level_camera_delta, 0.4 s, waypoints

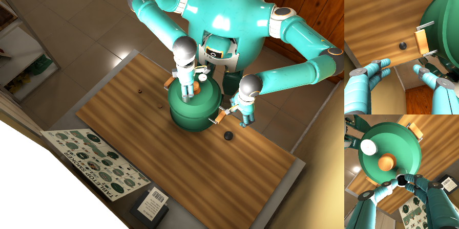R -1 882 517, 1 100 -3, 12 -3 -99, 14, tips 0 -17 145, 12 14 146, -12 14 146. L 207 987 451, 1 100 1, -47 0 88, 48, tips 0 33 145, 12 -32 147, -12 -32 146. Base. Camera 2087, -6 90 42, 100 6 0

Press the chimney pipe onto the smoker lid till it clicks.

R512486532502500500508t500498501i500505501m500505501 L501499471499437501506t500503500i500496500m500496500 B500500500
